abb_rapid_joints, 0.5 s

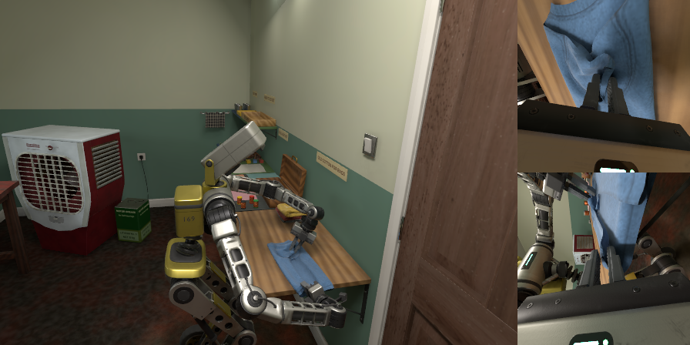R joints 17 52 -22 72 -47 99 -32, 365 -276 775, -17 97 -17, 33 -11 -94, 13. L joints 77 2 -88 66 -82 102 -48, 399 -18 781, -41 9 -91, 83 -37 -42, 14. Torso joints 303. Base. Camera -29 -1246 1570, 19 93 -31, 98 -19 3
T_ROB_R: MoveAbsJ [16.5,52.2,-22.0,71.7,-46.6,99.1,-31.8], vmax, fine, tool0;
T_ROB_R: g_MoveTo 13.4;
T_ROB_L: MoveAbsJ [77.4,2.0,-87.7,65.8,-82.5,101.9,-47.7], vmax, fine, tool0;
T_ROB_L: g_MoveTo 13.9;
Set_torso [303.1];
Set_base [0.0,0.0,0.0];

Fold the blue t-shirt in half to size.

T_ROB_R: MoveAbsJ [17.6,52.5,-22.1,69.0,-46.6,101.3,-32.8], vmax, fine, tool0;
T_ROB_L: MoveAbsJ [78.2,2.3,-87.8,66.9,-85.9,97.8,-49.1], vmax, fine, tool0;
